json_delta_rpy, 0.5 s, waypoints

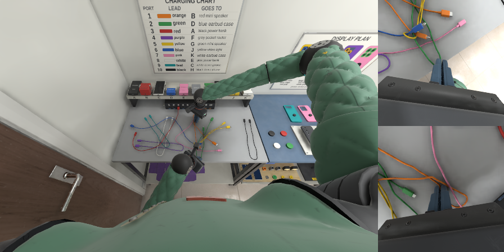R 681 -156 816, -8 11 -99, 80 60 0, 3. L 395 -116 840, 35 -48 -81, -82 -58 -1, 2. Base. Head -9 54. Camera 132 -15 1550, 57 -9 -82, -16 -99 0

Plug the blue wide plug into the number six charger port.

{"right": {"position": {"x": 0.3, "y": 0.1, "z": 0.1}, "rotation": {"roll": 0.0, "pitch": -0.1, "yaw": 0.0}, "grip": 0.00}, "left": {"position": {"x": -3.1, "y": -0.5, "z": 0.1}, "rotation": {"roll": 0.0, "pitch": 0.1, "yaw": 0.0}, "grip": 0.00}}
